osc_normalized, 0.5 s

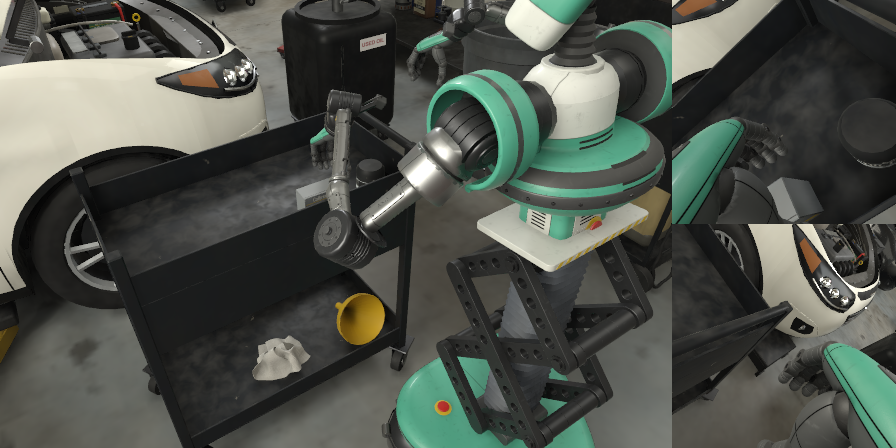R 540 -108 1017, -1 0 -100, 91 42 0, 60, tips 15 9 124, 21 84 126, 4 85 125, -12 85 122, -27 87 110. L 460 228 894, -17 0 -99, -98 5 17, 71, tips 15 -4 124, 21 -90 125, 4 -90 125, -12 -91 122, -27 -90 109. Camera -521 812 1630, 67 -39 -63, -52 -85 -3

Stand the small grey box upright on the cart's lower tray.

[0.000, 0.000, 0.000, 0.000, 0.000, 0.000, -0.26, 0.000, 0.000, 0.000, 0.000, 0.000, 0.000, 0.000, 0.000, 0.000, 0.000, 0.000, 0.000, 0.000, 0.000, 0.000, 0.023, 0.255, -0.083, 0.000, 0.000, 0.013, -0.50, 0.000, 0.000, 0.000, 0.000, 0.000, 0.000, 0.000, 0.000, 0.000, 0.000, 0.000, 0.000, 0.000, 0.000, 0.000]
